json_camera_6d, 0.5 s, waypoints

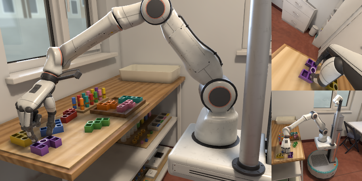R -339 158 849, 4 97 25, -54 23 -81, 21, tips 22 37 176, 22 96 178, 9 62 105, -14 57 94, -30 56 84. Base. Camera 426, -5 -96 -27
{"arm": {"position": [-0.339, 0.158, 0.849], "rotation": [0.842, 0.099, -0.531, -0.538, 0.235, -0.810], "gripper": 0.021, "thumb": [0.022, 0.037, 0.176], "index": [0.022, 0.096, 0.178], "middle": [0.009, 0.062, 0.105], "ring": [-0.014, 0.057, 0.094], "little": [-0.030, 0.056, 0.084]}, "base": [0.000, 0.000, 0.000]}

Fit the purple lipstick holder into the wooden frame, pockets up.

{"arm": {"position": [-0.338, 0.174, 0.854], "rotation": [0.842, 0.102, -0.530, -0.538, 0.236, -0.809], "gripper": 0.020, "thumb": [0.022, 0.037, 0.176], "index": [0.021, 0.096, 0.178], "middle": [0.009, 0.062, 0.106], "ring": [-0.014, 0.057, 0.094], "little": [-0.030, 0.056, 0.084]}, "base": [0.000, 0.000, 0.000]}
